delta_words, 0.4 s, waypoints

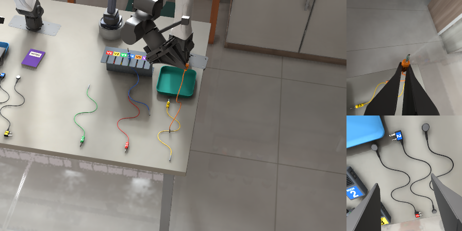R -545 1426 1414, 2 100 0, 98 -2 -21, 75. L 104 1262 1263, 59 62 -51, -53 -18 -83, 8. Camera 1553, 4 77 64, 100 -6 0

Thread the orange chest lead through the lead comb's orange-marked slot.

R right 0 L right 13 down 45 away 20 tipnear 4 ccw 16 tipleft 20 close 8
